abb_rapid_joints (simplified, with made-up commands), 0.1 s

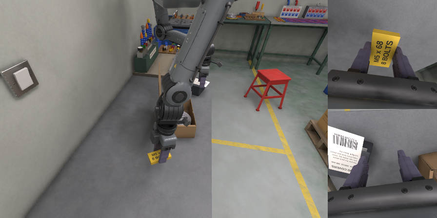R joints -2 -5 -123 87 25 -92 114, -151 124 125, 0 -1 -100, 28 96 -1, 60. L joints -1 93 -67 97 -13 -5 100, 211 597 130, 17 3 -98, -14 99 0, 44. Torso joints 625. Base. Camera 291 1002 671, -18 -76 -62, -97 23 0
T_ROB_R: MoveAbsJ [-2.0,-4.8,-122.5,86.7,25.0,-92.5,113.5], v10, fine, tool0;
T_ROB_R: g_MoveTo 59.6;
T_ROB_L: MoveAbsJ [-0.8,92.7,-66.6,96.8,-12.8,-5.4,100.1], v10, fine, tool0;
T_ROB_L: g_MoveTo 44.2;
Set_torso [624.5];
Set_base [0.0,0.0,0.0];

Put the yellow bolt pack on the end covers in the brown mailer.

T_ROB_R: MoveAbsJ [-2.0,-4.9,-122.6,86.7,25.0,-92.5,113.6], v10, fine, tool0;
T_ROB_L: MoveAbsJ [-5.7,95.7,-72.3,98.6,-2.1,-4.2,97.5], v400, fine, tool0;
T_ROB_L: g_MoveTo 41.6;
Set_base [-0.1,0.0,0.0];
